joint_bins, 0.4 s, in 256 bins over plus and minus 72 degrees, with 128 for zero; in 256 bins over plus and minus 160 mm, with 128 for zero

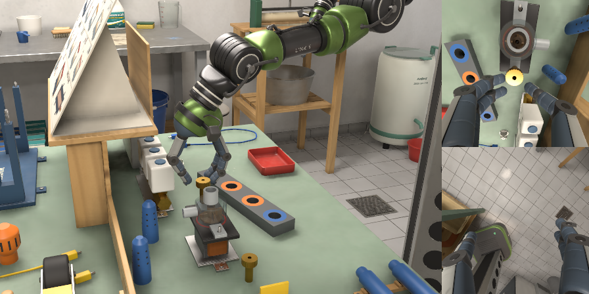R joints 55 -7 100 37 -111 53, 327 -443 171, 16 -6 -99, -24 -97 2, 126, tips 0 -75 146, 12 74 147, -12 74 147. L joints 50 5 79 13 -46 159, 406 572 125, 0 0 -100, 82 57 0, 29, tips 0 24 145, 12 -24 147, -12 -21 146. Torso joints 845. Base. Camera 120 1376 548, 27 -88 -39, -96 -29 1

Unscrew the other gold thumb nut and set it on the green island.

128 128 127 128 128 128 255 128 128 128 128 128 128 128 128 128 129 128 127 129 128 126 59 128 128 128 128 128 128 128 126 128 128 128 128 128
